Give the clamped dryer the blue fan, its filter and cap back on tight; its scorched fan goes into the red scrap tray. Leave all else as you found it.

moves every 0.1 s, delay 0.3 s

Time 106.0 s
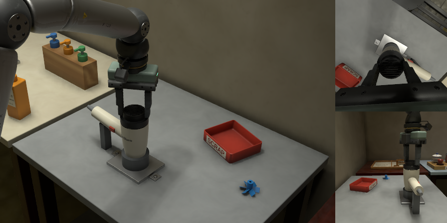C533 R483661491500600500401500484055e437572420

R500500500500446500500e503500498
R500500500500446500500
R500500500500446500500
R500500500500446500500
R500500500500446500500
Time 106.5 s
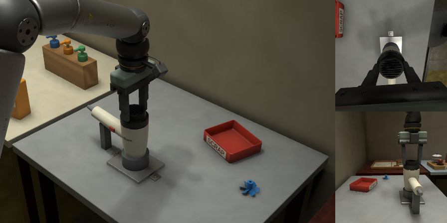C533 R483661492500600500454500411055e439572418

R500500500500446500500
R500500500500447500500
R500500500500460500500
R500500500500474500500
R500500500500481500500
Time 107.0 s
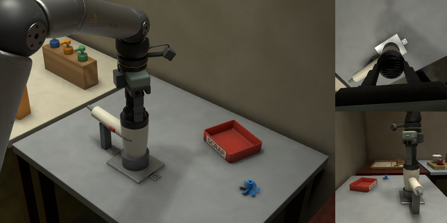C533 R483661492500600500562500421055e444572416

R500501500500483500500e511502495
R500501500500484500500e523505488
R500500500500490500500
Re508502496
hold
